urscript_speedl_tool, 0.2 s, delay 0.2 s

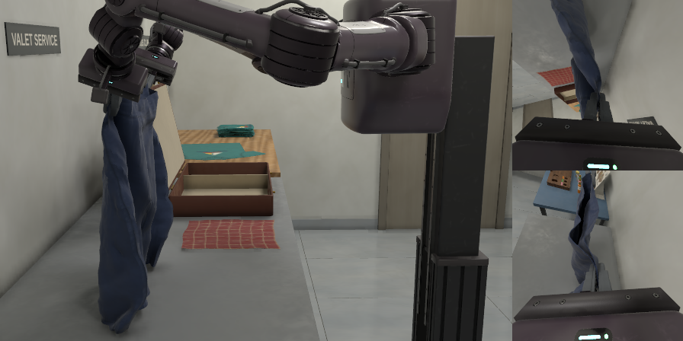R -280 113 1394, -24 66 -71, -94 -35 -1, 3. L -276 114 1101, -25 66 71, -94 -34 -1, 3. Base. Camera 571, 0 21 98, 100 0 0

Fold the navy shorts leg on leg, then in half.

speedl(in_tool([0.003, 0.012, -0.019, 0.22, -0.31, 0.13]), a=5) # right
rq_move(255) # right
speedl(in_tool([-0.002, 0.012, -0.018, 0.25, 0.31, -0.15]), a=5) # left
rq_move(254) # left
set_base([0.000, 0.000, 0.00])
